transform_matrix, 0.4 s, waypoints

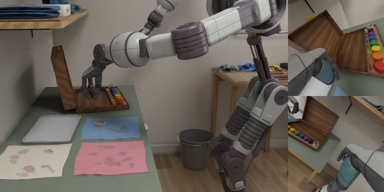R 519 -528 210, -1 0 -100, 100 9 -1, 62, tips 21 2 153, 21 114 155, 8 55 93. L 800 75 103, 0 1 -100, -71 70 0, 0, tips 22 -47 153, 30 -66 155, 6 -69 155. Base. Camera 712 1601 553, -10 -95 -29, -99 11 0
right matrix: -0.087 0.996 -0.006 0.519 0.996 0.087 0.001 -0.528 0.001 -0.006 -1.000 0.210; gripper: 0.062; thumb: 0.021 0.002 0.153; index: 0.021 0.114 0.155; middle: 0.008 0.055 0.093
left matrix: -0.701 -0.714 0.004 0.800 -0.714 0.701 0.005 0.075 -0.007 0.001 -1.000 0.103; gripper: 0.000; thumb: 0.022 -0.047 0.153; index: 0.030 -0.066 0.155; middle: 0.006 -0.069 0.155
base: 0.000 0.000 0.000

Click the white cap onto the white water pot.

right matrix: -0.087 0.996 -0.006 0.518 0.996 0.087 0.001 -0.528 0.002 -0.006 -1.000 0.210; thumb: 0.021 0.001 0.153
left matrix: -0.659 -0.752 0.004 0.797 -0.752 0.659 0.006 0.084 -0.007 0.001 -1.000 0.101; gripper: 0.006; thumb: 0.022 -0.044 0.153; index: 0.030 -0.072 0.155; middle: 0.006 -0.073 0.154
